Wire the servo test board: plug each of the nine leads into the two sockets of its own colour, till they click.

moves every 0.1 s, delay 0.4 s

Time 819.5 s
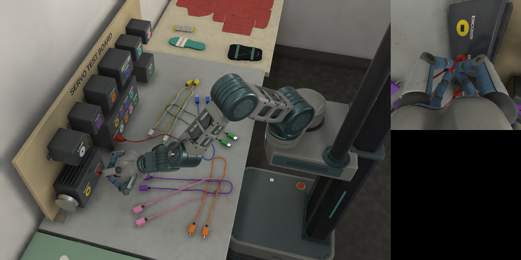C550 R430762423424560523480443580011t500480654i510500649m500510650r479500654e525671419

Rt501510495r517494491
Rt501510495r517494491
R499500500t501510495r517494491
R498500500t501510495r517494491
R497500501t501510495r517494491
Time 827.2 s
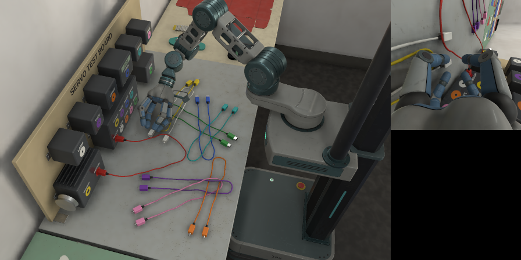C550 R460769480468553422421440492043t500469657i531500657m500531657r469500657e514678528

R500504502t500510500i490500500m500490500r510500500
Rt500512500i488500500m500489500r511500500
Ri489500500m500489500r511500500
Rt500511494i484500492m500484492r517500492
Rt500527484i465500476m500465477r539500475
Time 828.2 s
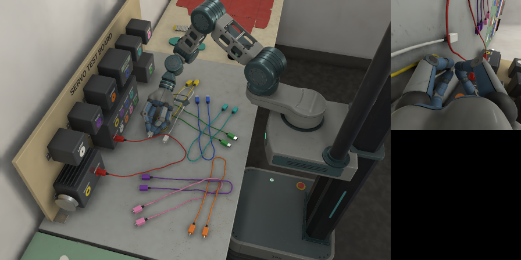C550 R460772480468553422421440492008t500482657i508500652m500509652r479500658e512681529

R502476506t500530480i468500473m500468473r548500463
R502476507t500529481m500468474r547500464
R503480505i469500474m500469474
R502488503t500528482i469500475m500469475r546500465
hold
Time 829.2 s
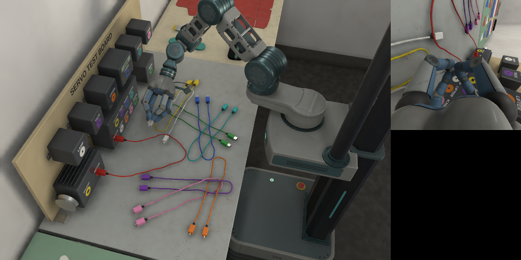C550 R461759483468553422420440492006t500484656i508500653m500509652r478500658e518671527

R500500499
Ri471500477r544500468
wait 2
R499488498503504498500
R499476496506509497500
R500466491509514496500
R500463490509520495500
R499468488508526494500
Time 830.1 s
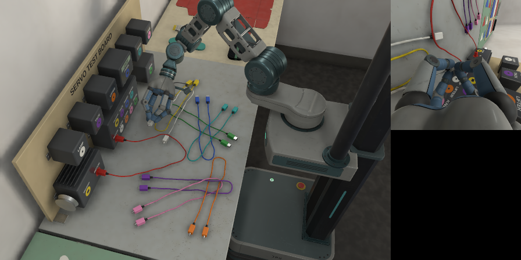C550 R461759482468553422421440492006t500484656i508500653m500509653r478500658e518672527

R499475487506530495500
R499483487503531497500
R499489488502531498500
R499496490501529499500e529492448
R499500491500527500500e519496448
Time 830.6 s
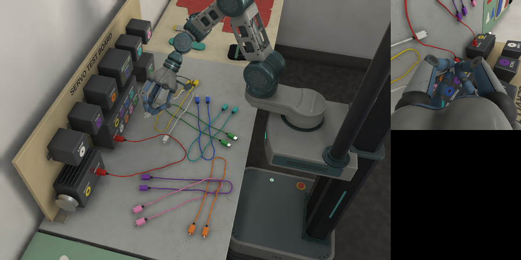C550 R460744479452566442416447510006t500484656i508500653m500509653r478500658e534650506

R499504491500525502500e509499446
R501508492500523504500e502502450
R502512492500521505500e498503460
R501516493500522507500e493506468
R499522493500523509500e483512469
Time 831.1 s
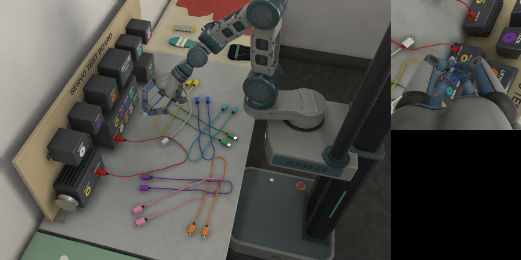C550 R459739474431569477431449551006t500484656i508500653m500509653r478500658e551643478

R494527493501521510500e474520469
R487530496502516507500e468526474
R480530500502510504500e464529483
R475529505e464526496
R475526506e469525503
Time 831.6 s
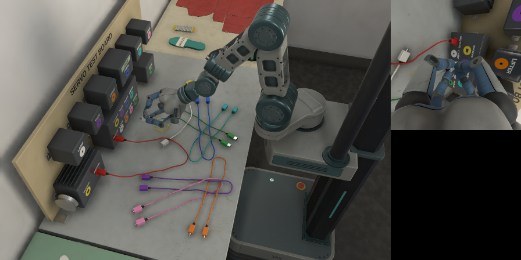C550 R459746471421560507464444574006t500484656i508500653m500509653r478500658e548646457

R478521506500500500500
R481516504
R484510503
R489505502
R495502501
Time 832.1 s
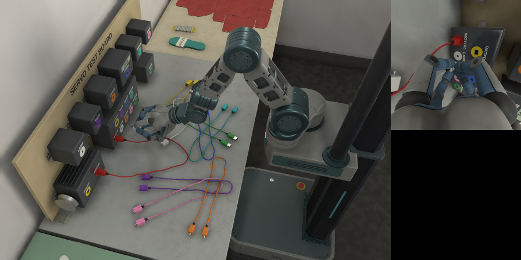C550 R449760472418554521480440578006t500484656i508500653m500509653r478500658e531659452

hold
hold
R498499501
R496499502
R495500502
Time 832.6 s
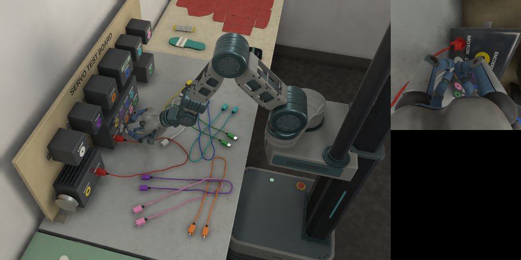C550 R442765473418554521480440578006t500484656i508500653m500509653r478500658e524664453

R495500502
R496499502
R496499501t500526484i472500477r544501468
R495500501
R494500502500500501500
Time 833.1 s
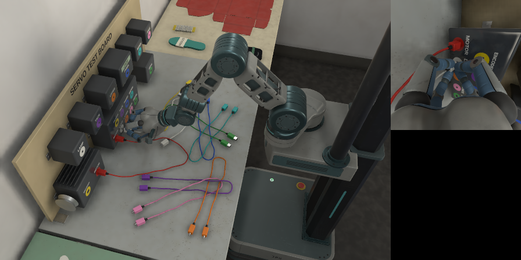C550 R440764474418554521480440578006t500484656i508500653m500509653r478500658e524664454

hold
hold
R496499501
hold
hold
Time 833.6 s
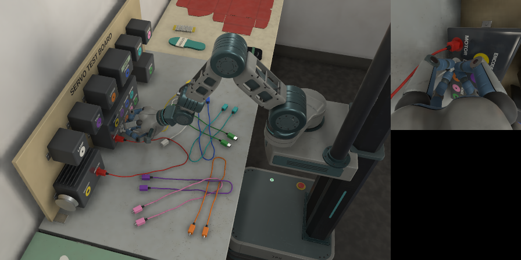C550 R439764475419554520480441578006t500484656i508500653m500509653r478500658e523665454

R494500502
R492500502
hold
hold
R491499503m500471478r544501468
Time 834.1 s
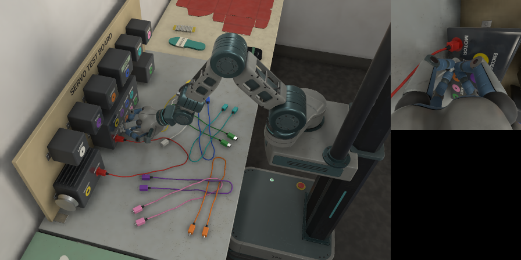C550 R439764475419554521480441578006t500484656i508500653m500509653r478500658e523664454

R488499503r544501468
R487499504r544501468
R488500503
R489500503
hold
hold
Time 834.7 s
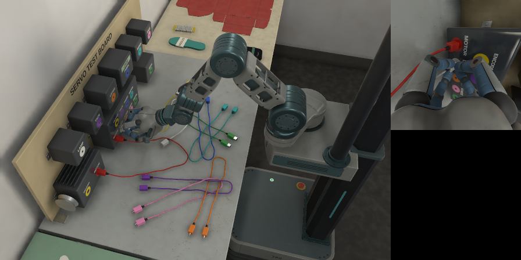C550 R438764475419555521480441578006t500484656i508500653m500509653r478500658e523665454

R494500502500500501500t500514493i485500490m500484490r525500487
R499500501t500501500i499500500m500499500r501500500
R500500501t500498500i502500500m500502500r498500500
R500501501501500502500t500496500i503500500m500504500r496500500
R501501500501500503500t500490500i512500501m500512501r492500499
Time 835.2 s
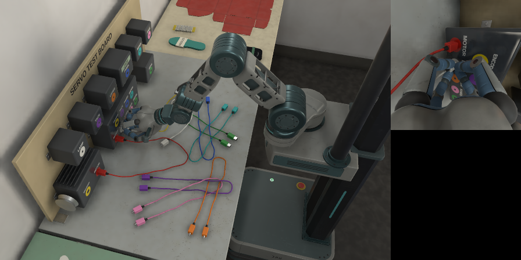C550 R437764475419555520479441578006t500484656i508500653m500509653r478500658e522665455

R502501500501500504500t500482500i519500502m500518502r486500498
R503501500501500505500t500482500i519500503m500518503r490500498
R503501499501500505500t500492500i514500502m500513502r496500499
R506500499501500504500t500498501m500509502r501500500
R509499498t500502501i502500501m500503502r504500500
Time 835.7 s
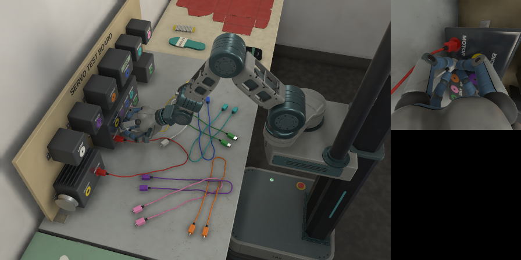C550 R438764475418553521481440578023t500476657i516500654m500518654r471500659e523665454

R516496496500500499500t500503501m500500501r505500500
R522492494499500497500t500501500i500500501m500499500r501500500
R529484494499501495500t500508497i488500496m500487495r512500496
R534478496498504493500t500501500i499500500m500498500r501500500
R534479509497512489500t500507498i490500497m500490497r510500497
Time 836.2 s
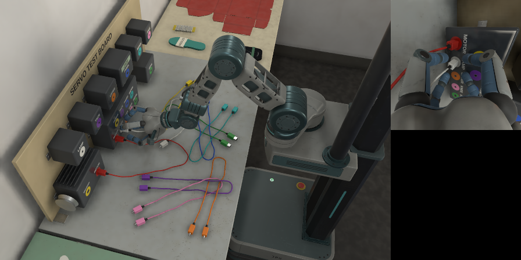C550 R441764474414547521485438577049t500465657i533500657m500533658r466500657e522666454

R530484525495522486500t500499501i505500502m500505502r496500502
R526488535493528485500t500499501
R524491539492531487500
R524493541493532489500
R525495542493533492500
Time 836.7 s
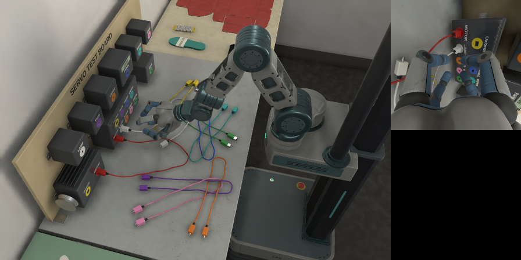C550 R459755477428562531488445582035t500471656i525500656m500525656r474500656e541653447

R527497543495533495500m500501500
R528498543497534497500
R528500542500534499500
R528503541503534500500
R528507540507533501500
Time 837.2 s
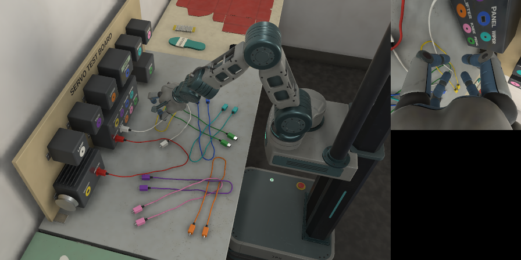C550 R472752496460576551524455586043t500469657i531500658m500531657r469500657e544651447

R527510538510531501500
R524512534513529500500
R522513531515528498500
R519513527514524497500
R516512522511520496500
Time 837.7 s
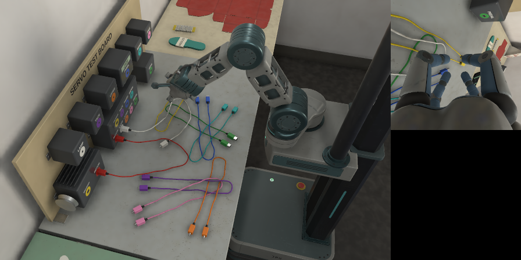C550 R490754520501573569571451550044t500469657i531500658m500531657r469500658e531658453

R512509517508515497500
R507506512506510498500
R504503506503505498500
R502501502501502499500
hold
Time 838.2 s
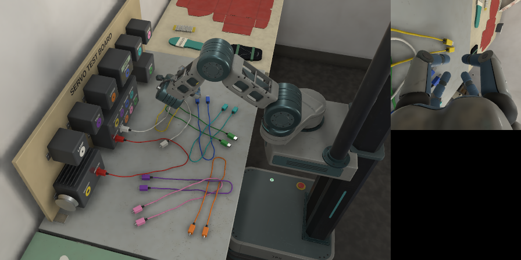C550 R500759533533557575581442509044t500469657i531500658m500531657r469500658e515672459

hold
R494506505
R489512510
R488516512
R491516510
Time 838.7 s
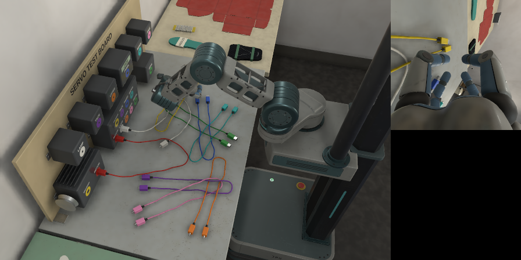C550 R502761535539553575580440501044t500469657i531500658m500531657r469500658e510678462

R496515506
R500513505
R502509505e501509502
R504507507e503506503
R506504510501499500500r496500501e501502506
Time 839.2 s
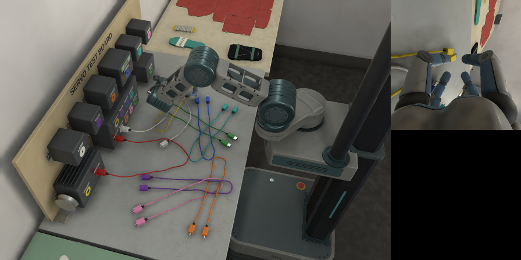C550 R497768540539553575580440501044t500469657i531500658m500531657r469500658e504685466

R505501510
R505500509
R505500509
R505500509
R504500510
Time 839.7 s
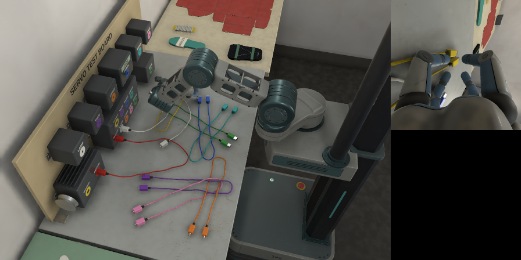C550 R499771544539553575580440501044t500469657i531500658m500531657r469500657e505687468

R504500510
R505500509
hold
hold
hold
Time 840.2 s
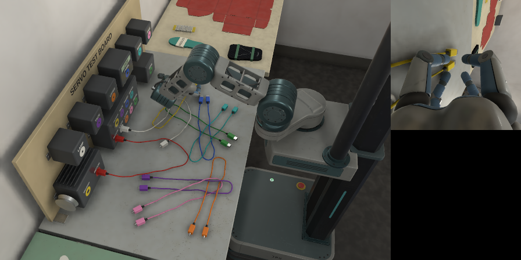C550 R502771549539553576580440501044t500469657i531500658m500531657r468500657e506686472

R499503498t500505500i495500500m500495500r505500500
R498505497t500511500i489500500m500489500r511500500
Rt500512500i488500500m500488500r512500500
R499502499t500511500i488500500m500488500r511500500
Rt500509494i485500492m500486492r515500492
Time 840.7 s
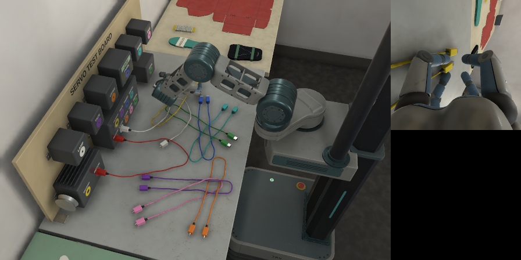C550 R502771550539553576580440501043t500469657i531500658m500531657r469500657e506686473

Rt500518488i474500482m500475483r528500481
Rt500522484i471500477m500472478r535500474
Rt500522486r535500475
Rt500522487m500478483r535500475
Rt500522487i478500483r536500474
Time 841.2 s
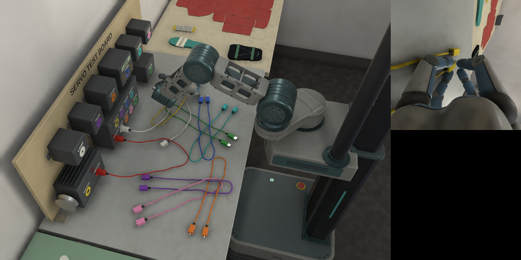C550 R502772549539553576580440501014t500480657i513500654m500513654r479500658e505687473

Rm500478483
hold
Rt500517491i483500488m500483488r528500482
Rt500506497i494500496m500494496r510500495
Rt500499500i501500500m500501500r499500500
Rt500497500i503500500m500503500r497500500
Rt500496500i504500500m500504500r496500500
Rt500491501i513500503m500512503r492500500
Rt500489502i515500505m500515505r491500501
